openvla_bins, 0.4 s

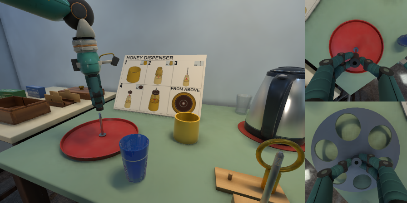R 640 171 135, -6 93 37, 77 -19 61, 14, tips 0 -17 144, 12 14 146, -12 13 146. L -166 3 424, 7 93 36, 41 30 -86, 11, tips 0 14 145, 12 -14 146, -12 -13 146. Base. Head 20 18. Camera 255, 0 -95 -31

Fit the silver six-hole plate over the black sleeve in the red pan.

128 128 128 128 128 128 0 128 128 128 128 128 128 128 128 128 128 135 130 129 127 130 0 128 131 129 128 126 129 128 126 128 128 128 128 128 128
